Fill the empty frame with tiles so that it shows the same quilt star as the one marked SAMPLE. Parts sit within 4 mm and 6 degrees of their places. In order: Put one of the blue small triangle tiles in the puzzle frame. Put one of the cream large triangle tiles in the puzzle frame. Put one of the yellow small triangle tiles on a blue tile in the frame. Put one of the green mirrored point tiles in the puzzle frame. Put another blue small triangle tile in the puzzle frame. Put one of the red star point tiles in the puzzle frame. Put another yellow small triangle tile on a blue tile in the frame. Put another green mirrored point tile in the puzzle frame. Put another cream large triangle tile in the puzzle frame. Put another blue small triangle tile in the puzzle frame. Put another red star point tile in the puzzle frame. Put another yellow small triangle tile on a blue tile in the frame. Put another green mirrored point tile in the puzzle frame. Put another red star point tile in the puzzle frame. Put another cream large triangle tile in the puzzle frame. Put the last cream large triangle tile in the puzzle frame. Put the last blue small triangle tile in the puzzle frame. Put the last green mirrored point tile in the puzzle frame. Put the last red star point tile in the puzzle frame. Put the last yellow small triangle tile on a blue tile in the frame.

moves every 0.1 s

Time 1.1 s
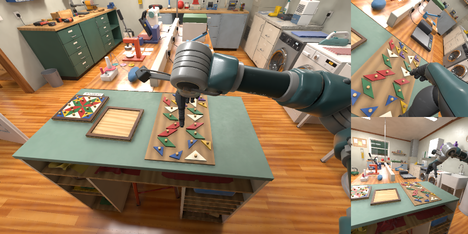C544 R505577339500600500510500600096t515488623i521606624m504606625r487607622l472604602e583541298 E506543

R499500499
R499498499
R499493499e501494500
R499486499e500487500
R498479499e500480500
R498475499e500477500
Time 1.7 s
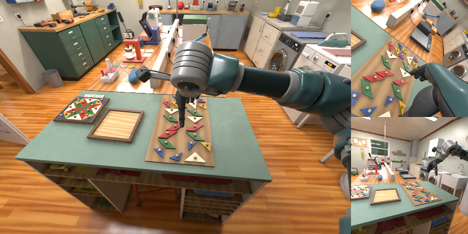C544 R505577339500600500510500600096t515488623i521606624m504606625r487607622l472604602e583541298 E506543

R499469499e500473499
R499474499e501476499
R499477499e501479500
R499479499e501480500
R499477499e500478500
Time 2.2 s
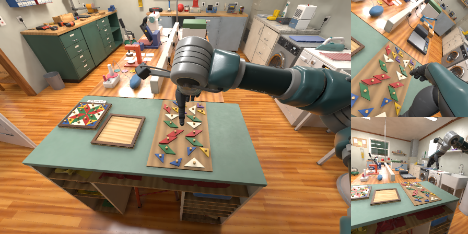C544 R505575339500600500510500600096t515488623i521606624m504606625r487607622l472604602e583540298 E506543

R498478499e500478500
R498477499e500478500
R498478499e501479500
R499476499e501478500
R499476499e501477500
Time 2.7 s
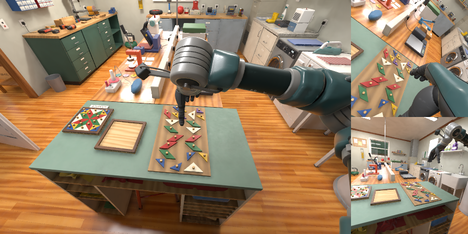C544 R504576339500600500510500600096t515488623i521606624m504606625r487607622l472604602e583540298 E506543

R499475499e501476500
R499478498e501477500
R499482498e501480500
R498489499e501487500
hold
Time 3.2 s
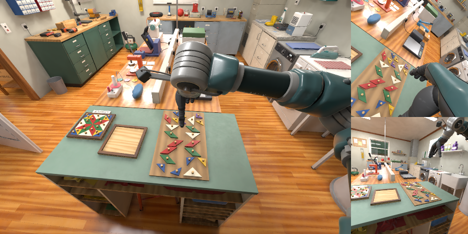C544 R505577339500600500510500600096t515488623i521606624m504606625r487607622l472604602e583541298 E506543

hold
hold
hold
R499499498
hold
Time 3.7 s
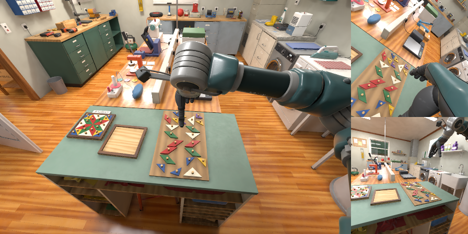C544 R505577339500600500510500600096t515488623i521606624m504606625r487607622l472604602e583541298 E506543

B503503506
B510508517
B518517533
B526524548
B533532561
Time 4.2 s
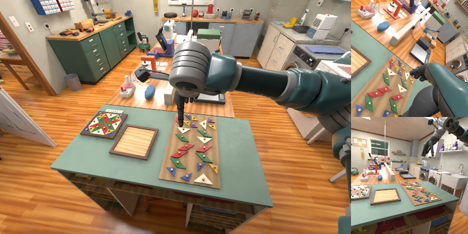C543 R504577340500600500510500600096t515488623i521606624m504606625r487607622l472604602e584541295 E506543

B538536570
B541540576
B541542579
B541542579
B539540576
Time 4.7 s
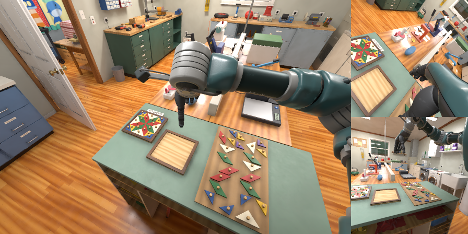C544 R504577339500600500510500600096t515488623i521606624m504606625r487607622l472604602e587541293 E506543

B536536569
B532531560
B526524547
B518516533
B509508517
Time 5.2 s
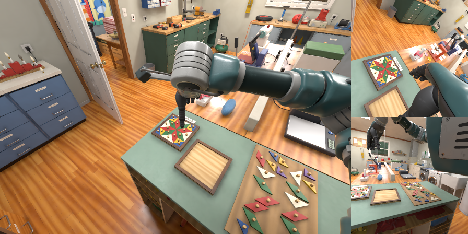C544 R505577338500600500510500600096t515488623i521606624m504606625r487607622l472604602e586541295 E506543

hold
hold
hold
hold
hold
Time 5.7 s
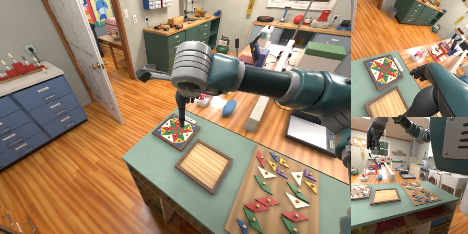C544 R505577339500600500510500600096t515488623i521606624m504606625r487607622l472604602e583541298 E506543

hold
hold
hold
hold
E490505
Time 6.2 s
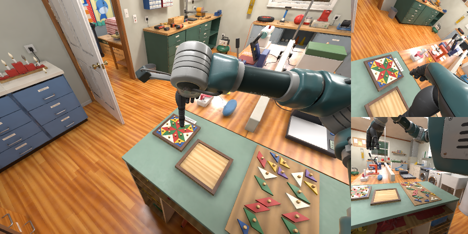C544 R505577339500600500510500600096t515488623i521606624m504606625r487607622l472604602e583541298 E506543

R498500499 E465516
E430531
E399545
E381552
E384551
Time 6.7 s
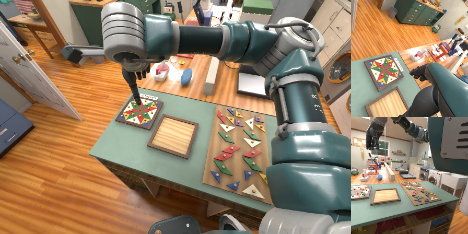C554 R461574334500600500470500595096t515488623i521606624m504606625r487607622l472604602e550537327 E484554

E407541
E442526
hold
hold
hold
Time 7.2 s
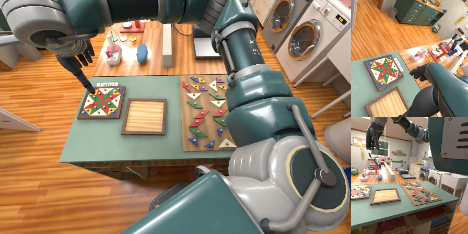C560 R435572323500600500446500584096t515488623i521606624m504606625r487607622l472604602e523535339 E469560

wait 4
Ri499500500m500490500r500497501
Ri497500500m500466493r500476499l501488505
Ri495500500m501445471r501442481l505457504
Ri495500500m502451457r502440455l507437481
Rm502473461r502462451l505450456
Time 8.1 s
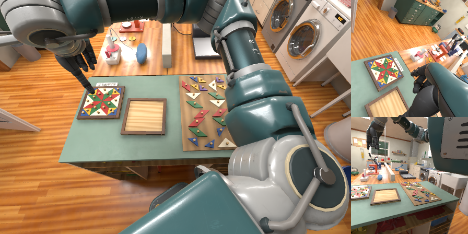C561 R435572323500600500446500584075t515488623i517605624m505552599r488551603l476561605e523535339 E468560

Rm501492479r501489467l503477458
Rm501498493r501499488
Rm500499495l500501491
Rr501500498l500501496
R499500498m500500497r500500498l500501497
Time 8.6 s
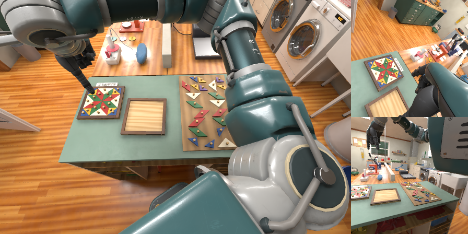C561 R435571323500600500446500584072t515488623i515605624m506543575r490540570l478538561e523535339 E468560

R498501496498500501500r500500496
R497503493495499502500
R496504489492499503500r500500498
R494505486490499503500
R492505482487499504500
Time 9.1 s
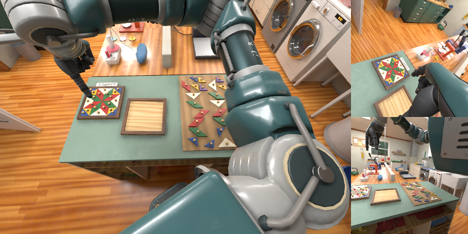C561 R434573319497599490445506583072t515488623i515605624m506543574r490540566l479539560e523538339 E468560

R491505479484499506500
R491504476480500507500
R490502474477500508500
R489499472475500509500
R489496471472501510500e505532501
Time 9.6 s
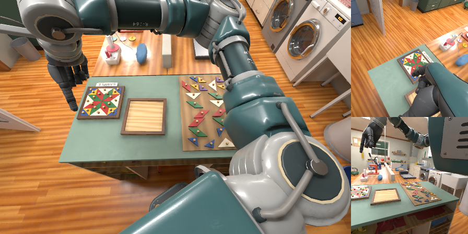C561 R429574306486589457443528577072t515488623i515605624m506543574r490540566l479539560e524547340 E468560

R490492470469502511500e507534500
R490487471467502511500e508537499
R491482474466502511500e506536497
R493478477464502511500e507539495
R495476481463503511500e509540493
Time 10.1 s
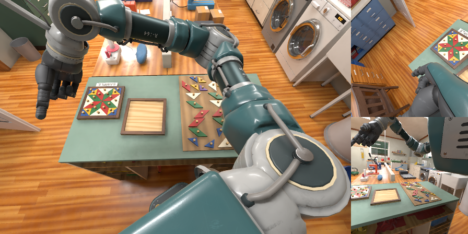C561 R424565292471548417437556554072t515488623i515605624m506543574r490540566l479539560e526564339 E468560

R498476484464502511500e510542491
R501476487466501512500e508543488
R503479489468499512500e507545485
R506482490470498513500e506546481
R509486490473497514500e506548477
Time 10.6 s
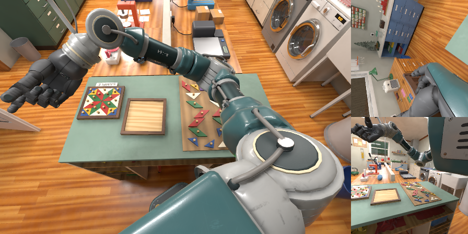C561 R424552286467489406426564518072t515488623i515605624m506543574r490540566l479539560e530585333 E468560

R512489491476497515500e506548473
R514491492478498515500e506548469
R515493495479500516500e507547465
R517495499479502516500e508546461
R519496505479504516500
